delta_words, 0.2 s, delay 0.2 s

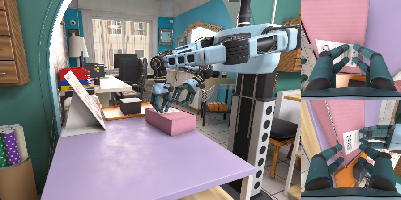R 148 210 874, -68 66 -32, -62 -75 -23, 37, tips 19 -27 131, 19 27 131, -19 27 131, -19 -27 131. L 54 238 805, 5 100 4, -86 6 -51, 8, tips 19 12 131, 19 -12 131, -19 -12 131, -19 12 131. Base. Camera 1130, 0 23 97, 100 1 0

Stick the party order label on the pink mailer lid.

R left 7 up 26 away 37 tipaway 4 ccw 12 tipright 15 open 1t500500500i500500500m500500500r500500500 L right 5 up 8 away 7 tipaway 0 open 9t500509503i500500500m500500500r500507502 B500500500
